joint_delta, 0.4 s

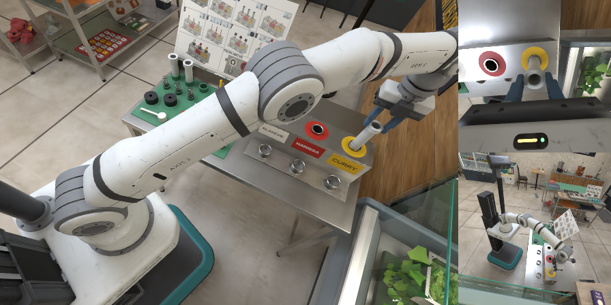R joints 24 53 42 0 84 -43, 711 -295 242, 0 0 -100, 33 -95 0, 39. Torso joints 445. Base. Camera 124 -259 687, 41 32 -85, 72 -69 9

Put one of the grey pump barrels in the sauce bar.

R500515581500405501461 B500500500
